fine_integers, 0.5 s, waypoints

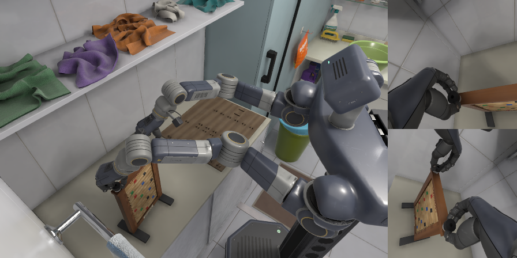R 622 -27 1141, 0 -1 -100, 85 52 -1, 21, tips 15 29 124, 24 65 125, 7 65 125, -10 41 57, -22 40 52. L 689 152 1140, -1 0 -100, -100 -2 1, 21, tips 15 -29 124, 23 -64 125, 6 -66 124, -10 -41 57, -21 -41 52. Base. Camera 377 571 1852, 9 -70 -70, -99 -14 0
62155,-2656,114055,15359,27396,-120,2143,1454,2869,12381,2389,6549,12484,655,6475,12483,-1005,4125,5702,-2158,4043,5184,68929,15156,114036,22354,-21946,-63,2138,1524,-2885,12404,2320,-6438,12476,562,-6608,12450,-1014,-4134,5697,-2140,-4098,5175,0,0,0

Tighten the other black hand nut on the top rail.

62210,-2506,114096,22452,22014,-13,633,1658,4556,11883,2280,5741,12287,638,5764,12233,-1021,4278,5599,-2156,4138,5088,69065,15279,114108,17250,-26187,38,638,1608,-4584,11920,2275,-5825,12293,625,-5891,12266,-1007,-4223,5610,-2134,-4187,5082,-1,0,-5
